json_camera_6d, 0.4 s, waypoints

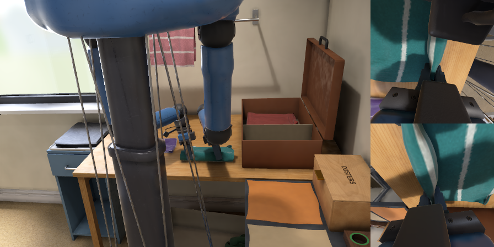R 159 155 1504, 30 94 16, 18 -22 96, 15. L 23 157 1529, 23 96 18, -17 22 -96, 16. Base. Camera 1516, -8 -92 -38
{"right": {"position": [0.159, 0.155, 1.504], "rotation": [-0.938, 0.261, 0.229, 0.175, -0.215, 0.961], "gripper": 0.015}, "left": {"position": [0.023, 0.157, 1.529], "rotation": [0.958, -0.189, -0.216, -0.173, 0.219, -0.960], "gripper": 0.016}, "base": [0.000, 0.000, 0.000]}

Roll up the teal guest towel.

{"right": {"position": [0.159, 0.156, 1.504], "rotation": [-0.940, 0.260, 0.222, 0.175, -0.191, 0.966], "gripper": 0.014}, "left": {"position": [0.023, 0.157, 1.529], "rotation": [0.959, -0.191, -0.210, -0.175, 0.186, -0.967], "gripper": 0.015}, "base": [0.000, 0.000, 0.000]}
